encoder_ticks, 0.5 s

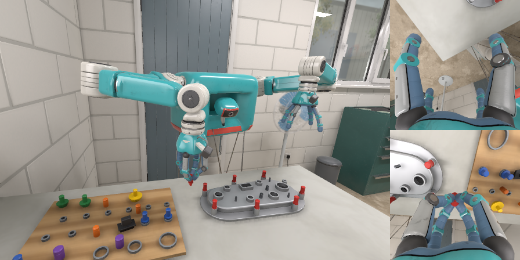R joints 67 81 -65 112 -86 85 9, 413 -363 992, -2 0 -100, -80 -60 1, 5, tips 0 -9 122, 9 0 122, 0 10 123, -10 0 123. L joints 89 46 -63 106 -81 99 -11, 412 122 1092, 0 0 -100, 0 -100 0, 126, tips 0 73 123, 73 0 123, 0 -73 123, -73 0 123. Torso joints 479. Base. Camera 812 -593 1253, -83 49 -27, 50 86 4
2808,2967,1303,3326,1069,3010,2151,5,0,-9,122,9,0,122,0,10,123,-10,0,123,3062,2570,1333,3251,1132,3172,1926,126,0,73,123,73,0,123,0,-73,123,-73,0,123,479,0,0,2048

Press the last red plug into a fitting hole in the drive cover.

2900,2743,1271,3294,1037,3053,2349,0,0,11,108,-19,0,100,0,-20,100,20,0,100,3063,2570,1333,3251,1133,3173,1926,126,0,73,123,73,0,123,0,-73,123,-73,0,123,479,0,0,2048
